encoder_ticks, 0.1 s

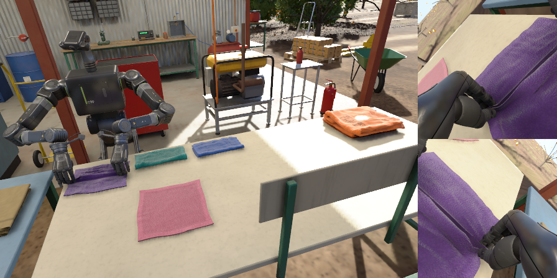R joints 63 33 -65 97 36 -73 49, 571 -117 819, 2 0 -100, 99 15 2, 0, tips 15 33 124, 21 49 125, 4 49 126, -12 47 121, -28 85 110. L joints 62 30 -61 92 39 -70 39, 584 99 818, 2 -1 -100, -96 27 -2, 2, tips 14 -35 125, 22 -52 126, 4 -52 126, -12 -47 122, -28 -49 110. Torso joints 240. Base. Camera 1656 297 1516, -85 20 -48, 26 96 -6
2766,2424,1314,3151,2457,1218,2608,0,15,33,124,21,49,125,4,49,126,-12,47,121,-28,85,110,2755,2386,1352,3097,2487,1252,2494,2,14,-35,125,22,-52,126,4,-52,126,-12,-47,122,-28,-49,110,240,0,0,2048

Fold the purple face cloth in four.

2774,2428,1323,3159,2472,1206,2604,0,22,76,100,18,23,111,5,34,118,-12,47,121,-28,88,109,2762,2391,1360,3105,2502,1239,2490,0,22,-81,99,18,-24,112,4,-39,119,-12,-47,122,-28,-50,110,239,0,0,2048
